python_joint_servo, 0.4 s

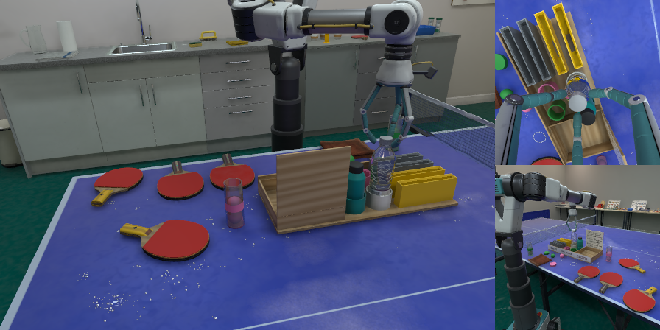R joints 76 32 -75 65 -105 91 -79, 646 -173 207, 0 0 -100, 35 -94 0, 44, tips 0 -28 200, 25 14 199, -25 14 199. Torso joints 453. Base. Camera 1212 -918 576, -78 45 -44, 52 85 -4
arm.servo_j([1.320, 0.561, -1.313, 1.131, -1.826, 1.586, -1.384])
arm.gripper.move(0.044)
arm.move_thumb(0.000, -0.028, 0.200)
arm.move_index(0.025, 0.014, 0.199)
arm.move_middle(-0.025, 0.014, 0.199)
torso.move(0.453)
base.move(0.000, 0.000, 0.000)

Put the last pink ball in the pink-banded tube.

arm.servo_j([1.340, 0.564, -1.308, 1.139, -1.817, 1.610, -1.371])
arm.move_index(0.024, 0.013, 0.199)
arm.move_middle(-0.025, 0.015, 0.200)
